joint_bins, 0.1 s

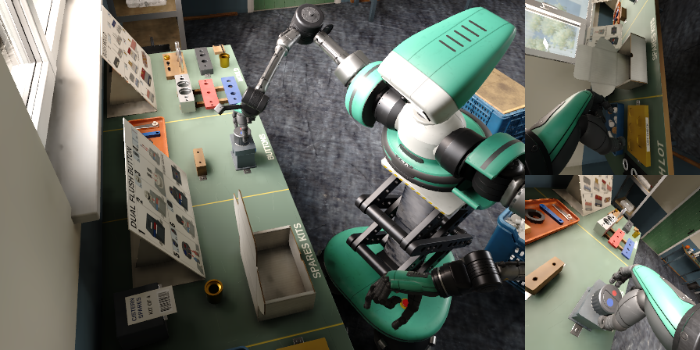R joints 2 118 11 119 86 -101 140, 432 -441 129, 0 -1 -100, -28 -96 1, 66, tips 15 6 124, 24 87 125, 6 87 126, -10 40 64, -21 39 58. L joints 108 95 -82 124 104 -42 -56, 534 297 178, 58 9 -81, -32 94 -13, 34, tips 15 -13 125, 15 -81 126, 6 -43 74, -10 -40 66, -21 -39 60. Torso joints 116. Base. Camera 1009 542 1047, -40 -59 -70, -83 55 0

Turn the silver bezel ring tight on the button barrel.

135 133 124 128 131 129 123 177 128 128 128 128 128 128 128 128 128 128 128 128 128 128 128 128 128 128 128 128 128 128 90 128 128 128 128 128 128 128 128 128 128 128 128 128 128 128 128 128 128 128
